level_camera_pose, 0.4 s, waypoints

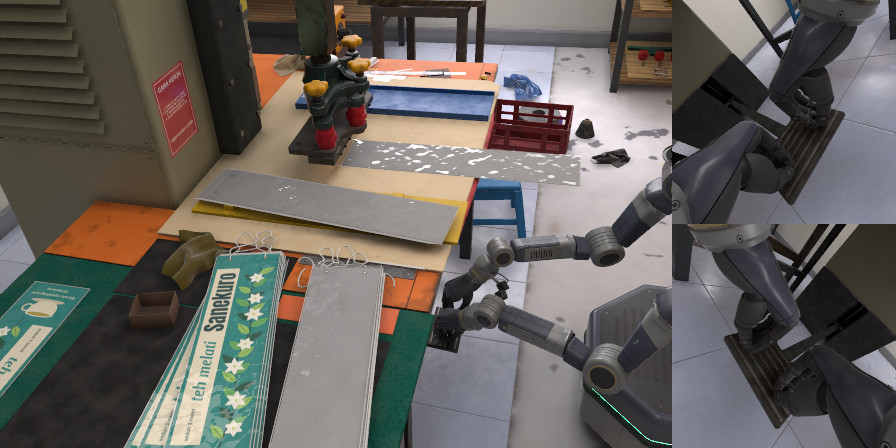R 237 1378 1369, -8 100 -3, -98 -8 -18, 0, tips 16 43 124, 21 53 125, 4 49 125, -12 50 122, -28 53 109. L 210 1378 1285, -6 100 7, 70 9 -71, 0, tips 15 -42 124, 22 -52 126, 4 -49 125, -12 -51 122, -27 -53 109. Base. Camera 1580, -5 59 80, 100 9 0
R559845592492600497402492482000t500500500i500500500m500500500r500500500l500500500 L552845571494600507570509429000t500500500i500500500m500500500r500500500l500500500 B500500500

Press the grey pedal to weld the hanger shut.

R560871592492600498402492482000t501519492i499490496m500497498r500501500l500501500 L553872571494600506570509429000t501483493i499509496m501502498
